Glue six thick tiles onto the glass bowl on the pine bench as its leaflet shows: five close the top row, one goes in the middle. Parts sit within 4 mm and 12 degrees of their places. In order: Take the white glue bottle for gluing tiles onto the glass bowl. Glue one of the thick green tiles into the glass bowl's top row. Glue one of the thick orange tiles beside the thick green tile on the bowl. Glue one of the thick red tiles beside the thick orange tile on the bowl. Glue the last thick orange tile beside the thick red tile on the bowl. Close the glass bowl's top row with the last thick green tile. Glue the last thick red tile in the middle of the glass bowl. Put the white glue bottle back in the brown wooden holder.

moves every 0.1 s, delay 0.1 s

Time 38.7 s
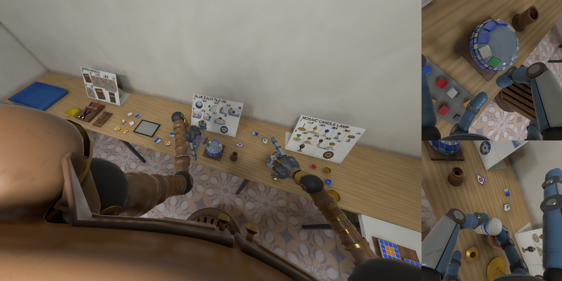C558 R595698341484566573598500521026t500478678i627500673m499523679r384500677e634643190 L481730387546587484585451480030t500524663i646500657m500475663r361500664e465670296 E518557

L478507497508511513500
L479509497508511513500r495500496
L480511496508511513500r494500495
L481512496508511513500
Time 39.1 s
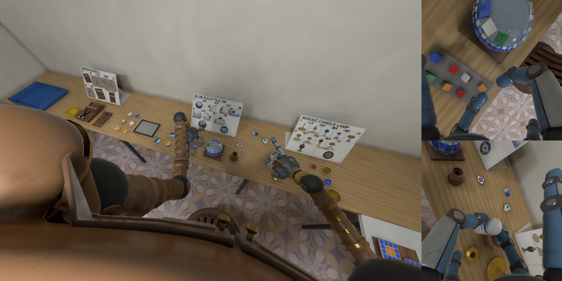C558 R595698341484566573598500521026t500478678i627500673m499523679r384500677e634643190 L471734386526596489587472459030t500524663i646500657m500475663r362500665e462672291 E518557

Rm501486494 L482514496508511513500r495500496
L484515497508511512500r495500496
L487517497506509510500r495500496
L491516498505506508500r496500496
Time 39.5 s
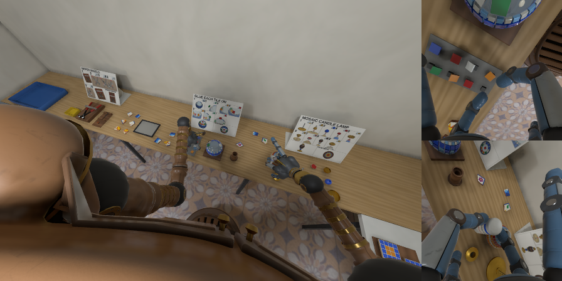C558 R595698341484566573598500521026t500478678i627500673m500524679r384500677e634643190 L464740385508600496583491445030t500524663i646500657m500475663r358500661e457674283 E518557

L495510499503503504500
Lr497500497
Lr497500497
hold
L499501499
